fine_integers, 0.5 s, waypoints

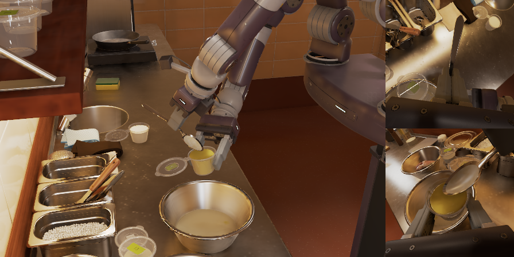R 491 72 144, 52 70 -49, 76 -64 -11, 56. L 551 31 234, 33 -43 -84, -70 -71 8, 5. Camera 697 916 676, -18 -87 -46, -98 21 0
49095,7247,14372,-21515,-9159,-11843,5630,55065,3059,23380,25697,-10254,6989,547

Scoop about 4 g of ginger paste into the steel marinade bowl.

49077,7244,14398,-21497,-9158,-11841,4865,55062,3171,20690,27693,-10570,2361,0
